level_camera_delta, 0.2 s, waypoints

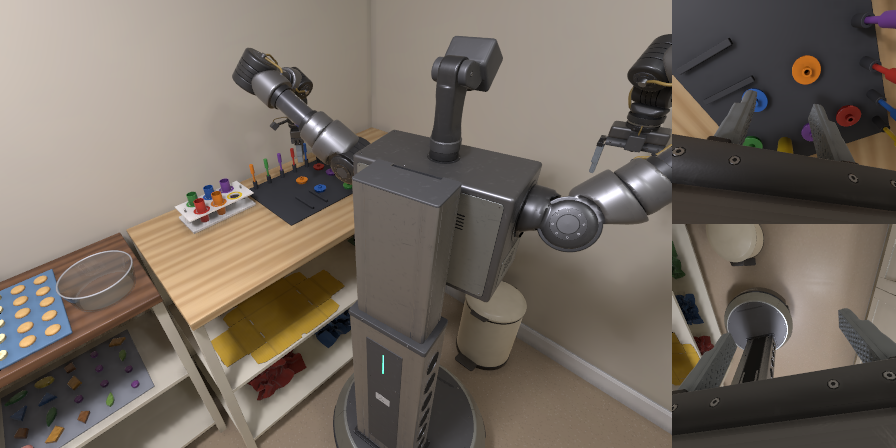R 686 482 811, 0 100 0, 78 0 -63, 110. L -178 609 1299, -1 100 0, -3 0 100, 57. Base. Camera 754, -4 59 81, 100 7 0

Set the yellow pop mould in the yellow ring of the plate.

R500500500500500500500 L606510532500500500500 B500500499
